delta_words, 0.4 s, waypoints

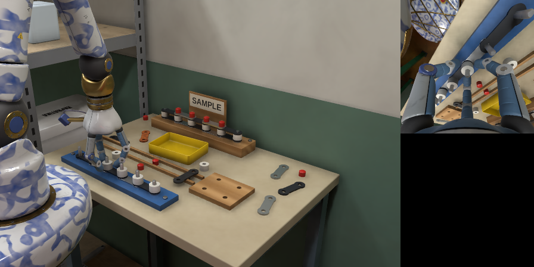R -231 498 958, 1 100 2, 51 -2 86, 32, tips 0 -24 146, 20 12 146, -21 12 146. Base. Camera 536, 0 40 92, 100 0 0

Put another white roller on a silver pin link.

R right 7 up 38 away 1 open 5t500497500i503501500m498501500 B500500500
